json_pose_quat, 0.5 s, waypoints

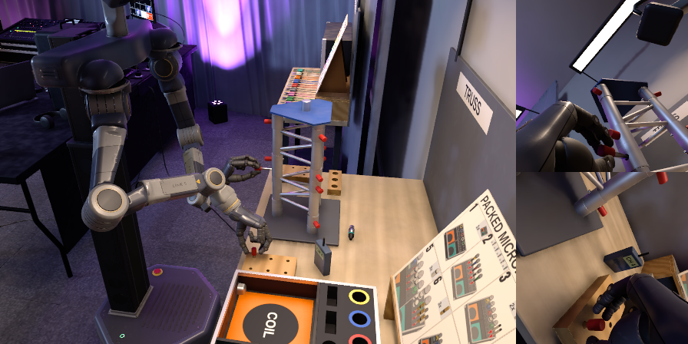R 477 -254 63, 9 -36 -93, 97 25 0, 27, tips 15 26 124, 24 68 126, 6 68 125, -10 40 66, -21 39 60. L 441 1 188, 98 17 6, 6 0 -100, 7, tips 16 -37 124, 24 -59 125, 6 -57 125, -10 -43 56, -22 -42 51. Base. Camera 671 -1190 861, -16 86 -49, 98 18 -2
{"right": {"position": [0.477, -0.254, 0.063], "rotation": [0.152, 0.602, 0.775, -0.117], "gripper": 0.027, "thumb": [0.015, 0.026, 0.124], "index": [0.024, 0.068, 0.126], "middle": [0.006, 0.068, 0.125], "ring": [-0.010, 0.040, 0.066], "little": [-0.021, 0.039, 0.060]}, "left": {"position": [0.441, 0.001, 0.188], "rotation": [0.553, -0.527, 0.440, -0.472], "gripper": 0.007, "thumb": [0.016, -0.037, 0.124], "index": [0.024, -0.059, 0.125], "middle": [0.006, -0.057, 0.125], "ring": [-0.010, -0.043, 0.056], "little": [-0.022, -0.042, 0.051]}, "base": [0.000, 0.000, 0.000]}

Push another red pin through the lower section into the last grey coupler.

{"right": {"thumb": [0.015, 0.025, 0.124], "index": [0.024, 0.069, 0.126]}, "left": {"position": [0.454, 0.001, 0.188], "rotation": [0.553, -0.526, 0.441, -0.472], "gripper": 0.000, "thumb": [0.018, -0.046, 0.121], "index": [0.023, -0.053, 0.123], "middle": [0.006, -0.054, 0.123]}}
